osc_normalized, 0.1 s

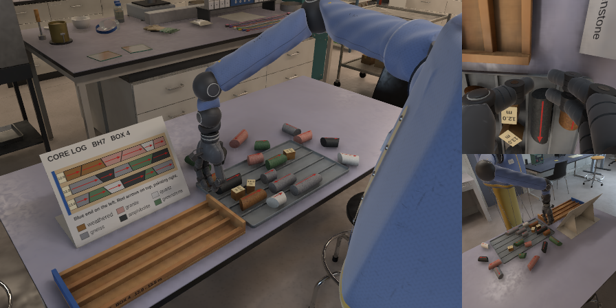R 713 -299 69, 0 0 -100, 94 -35 0, 17, tips 0 -19 177, 15 21 178, -15 21 178. Base. Camera 101 650 857, 42 -75 -51, -87 -49 0

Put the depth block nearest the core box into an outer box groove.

[-0.004, -0.001, -0.036, -0.019, 0.010, 0.000, 0.87, 0.000, 0.009, 0.000, 0.000, -0.007, 0.000, 0.000, -0.007, 0.000, 0.000, 0.000, 0.000]
